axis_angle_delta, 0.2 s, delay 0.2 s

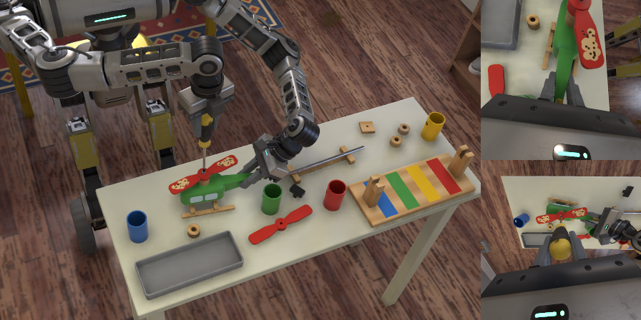R 424 126 291, 1 0 -100, -27 96 -1, 33. L 438 229 64, -8 -64 -77, -99 12 0, 21. Base. Camera 1232 -174 1308, -55 27 -79, 36 93 7

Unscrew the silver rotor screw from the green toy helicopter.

right position: 0.0 0.0 -0.3; rotation: -0.01 0.01 1.00 42.6; gripper: 2.3
left position: 0.0 0.0 0.0; rotation: -0.55 0.33 -0.77 0.1; gripper: 0.0
base: 0.0 0.0 0.0
